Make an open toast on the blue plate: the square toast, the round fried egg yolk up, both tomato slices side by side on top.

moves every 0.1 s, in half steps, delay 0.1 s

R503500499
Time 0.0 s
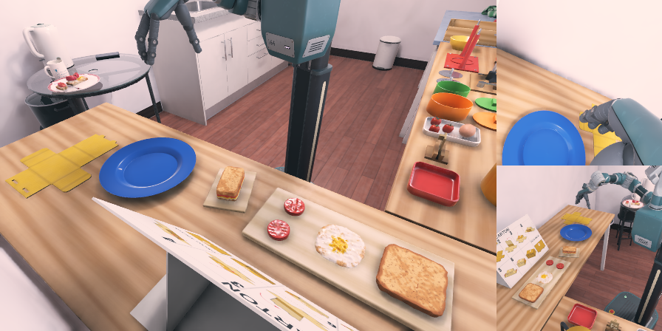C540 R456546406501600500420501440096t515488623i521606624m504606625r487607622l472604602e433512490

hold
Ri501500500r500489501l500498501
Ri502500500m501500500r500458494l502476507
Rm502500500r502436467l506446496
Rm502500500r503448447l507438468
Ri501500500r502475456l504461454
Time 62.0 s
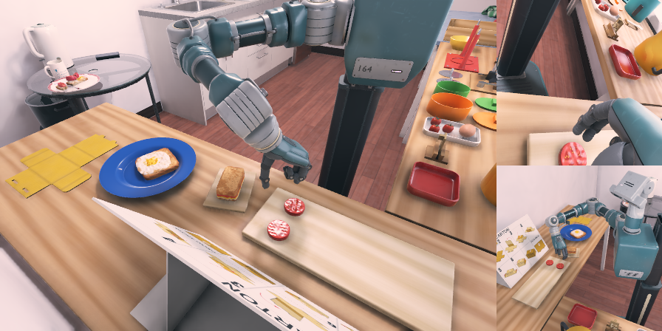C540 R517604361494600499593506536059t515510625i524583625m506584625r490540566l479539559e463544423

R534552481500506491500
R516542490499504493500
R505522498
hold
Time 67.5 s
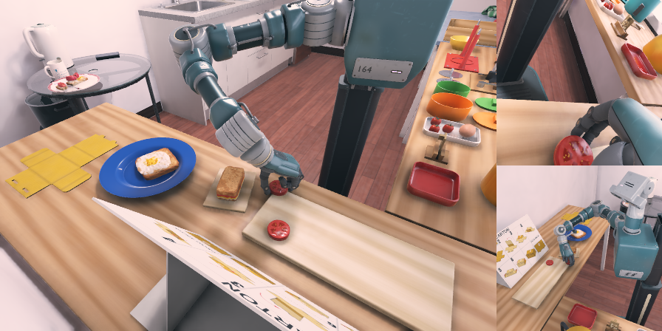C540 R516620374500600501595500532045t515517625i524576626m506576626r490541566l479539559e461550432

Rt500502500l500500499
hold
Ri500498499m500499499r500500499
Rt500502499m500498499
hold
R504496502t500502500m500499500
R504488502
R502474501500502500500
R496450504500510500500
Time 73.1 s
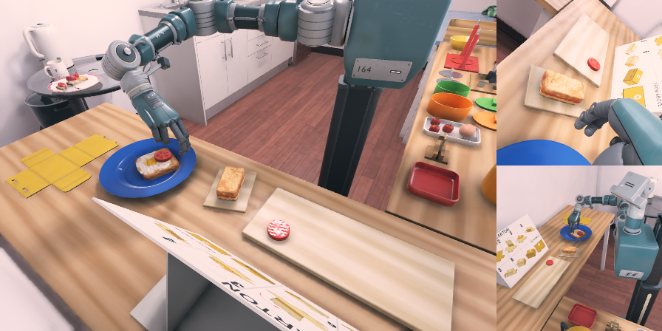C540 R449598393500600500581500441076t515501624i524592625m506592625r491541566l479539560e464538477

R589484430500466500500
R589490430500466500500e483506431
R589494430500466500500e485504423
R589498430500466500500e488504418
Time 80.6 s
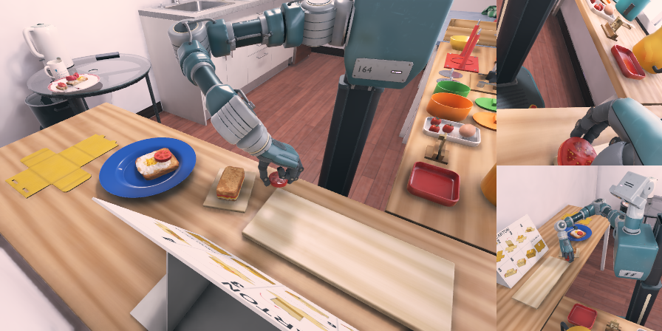C540 R514611374500600500597500526041t515519624i524574626m506575625r490540564l479539558e460547437

R432428520501530498500
R421440523500530500500
R413454526500532500500
R409462526500532500500l500500501
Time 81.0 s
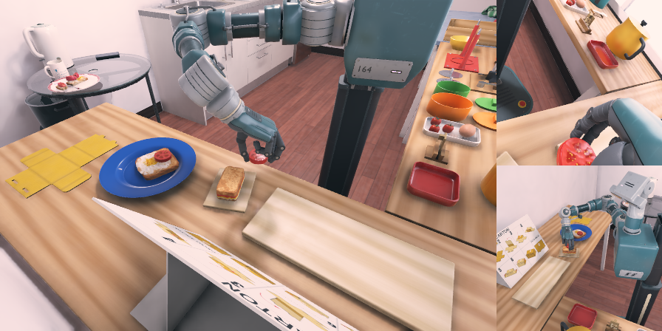C540 R500596378500600500600500504041t515519624i524574626m506575625r490540564l479539558e459541452

R406470527500532500500r500500501
R403478528502530501500
R403484528502530501500
R403490528500530500500
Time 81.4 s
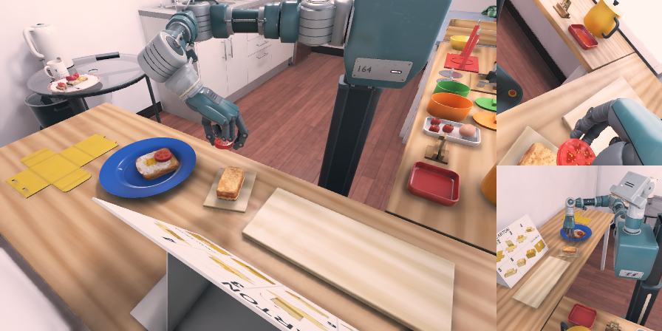C540 R480589384501600500598499480040t516519624i524574626m506575625r490540565l478539559e461539465

R402496529499532502500
R401500529499532502500
R402506527502530501500
R403514528502530501500
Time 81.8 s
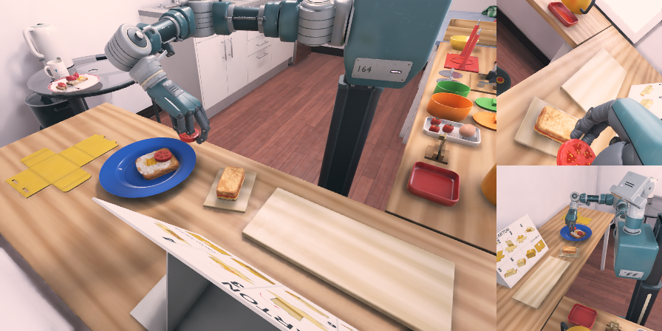C540 R459588389501600500591499459040t516519624i524574626m506575625r490540565l478539559e463538471

R406522527499532502500
R408530528499532502500
R412540528502530501500
R419552522501530503500
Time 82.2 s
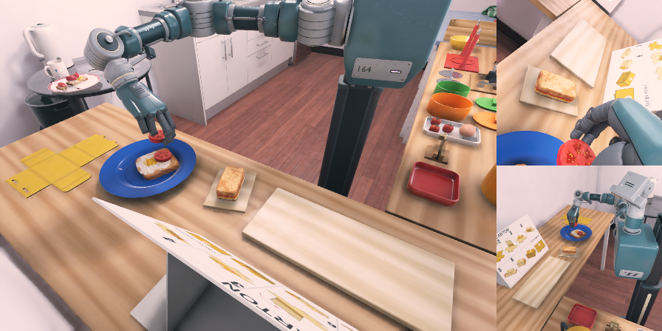C540 R438593395501600500579499439040t516519624i524574626m506575625r490540565l478539559e463538472

R436560517499528502500
R453564513499526502500
R476554508499520502500
R491540504501514503500
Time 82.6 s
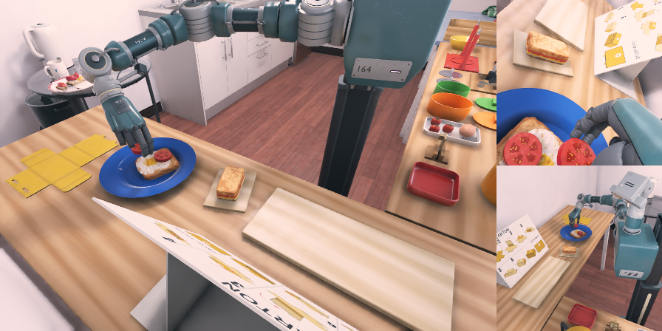C540 R424605399501600500565499424040t515519624i524574626m506575625r490540565l478539559e462540469

R499520502
R504506502500502500500
R504500502
hold
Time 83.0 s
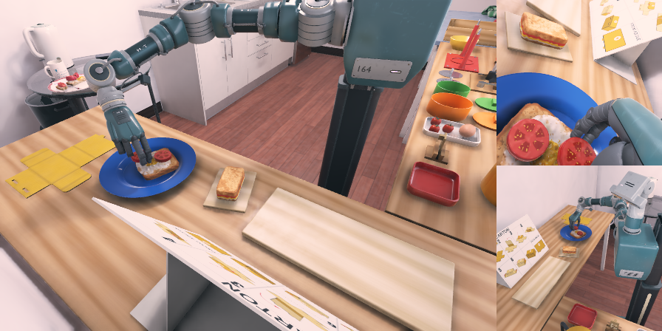C540 R422611399501600501560500420040t515519624i524574626m506575625r490540565l478539559e462541469

R504500502499500502500
R505510503
R506520505
R505522503
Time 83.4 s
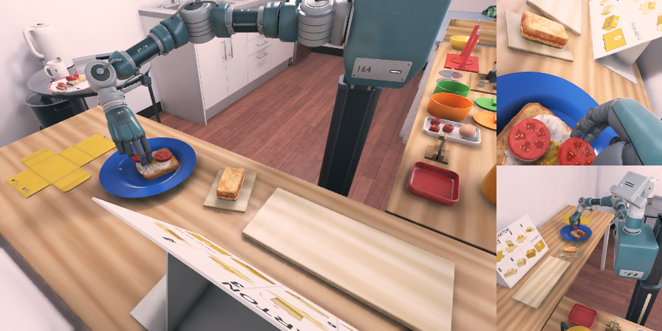C540 R422612399500600500560500420040t515519624i524574626m506575625r490540565l478539559e462541469

R504516502
R504508502
hold
hold
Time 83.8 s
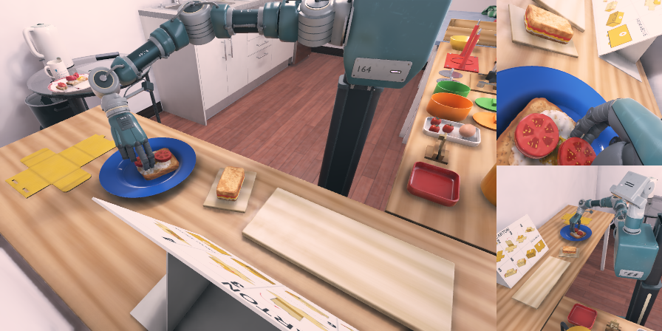C540 R423616400500600500560500420040t515519624i524574626m506575625r490540565l478539559e462541469

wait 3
R503496499
hold
hold
R504498502
hold
hold
Rt500499500i500502500m500502500
